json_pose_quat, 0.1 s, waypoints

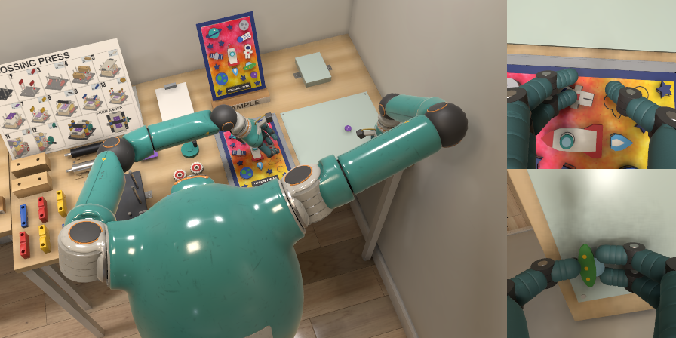R 289 -568 12, 1 0 -100, 99 -17 1, 14, tips 0 -18 129, 12 12 130, -12 14 131. L 391 -263 50, 1 -58 -81, -100 -1 -1, 26, tips 0 22 145, 12 -21 146, -12 -22 147. Base. Camera -483 -23 1381, 52 -10 -85, -26 -96 -4
{"right": {"position": [0.289, -0.568, 0.012], "rotation": [0.005, 0.763, 0.646, 0.003], "gripper": 0.014, "thumb": [0.000, -0.018, 0.129], "index": [0.012, 0.012, 0.130], "middle": [-0.012, 0.014, 0.131]}, "left": {"position": [0.391, -0.263, 0.050], "rotation": [0.213, 0.676, -0.670, 0.220], "gripper": 0.026, "thumb": [0.000, 0.022, 0.145], "index": [0.012, -0.021, 0.146], "middle": [-0.012, -0.022, 0.147]}, "base": [0.000, 0.000, 0.000]}

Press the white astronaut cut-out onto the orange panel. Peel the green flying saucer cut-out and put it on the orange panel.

{"right": {"position": [0.289, -0.566, 0.018], "rotation": [0.004, 0.761, 0.649, 0.002], "gripper": 0.000, "thumb": [0.000, -0.014, 0.127], "index": [0.012, 0.009, 0.129], "middle": [-0.012, 0.011, 0.129]}, "left": {"position": [0.388, -0.258, 0.050], "rotation": [0.215, 0.677, -0.669, 0.218], "gripper": 0.027, "middle": [-0.012, -0.021, 0.147]}, "base": [0.001, 0.000, 0.000]}
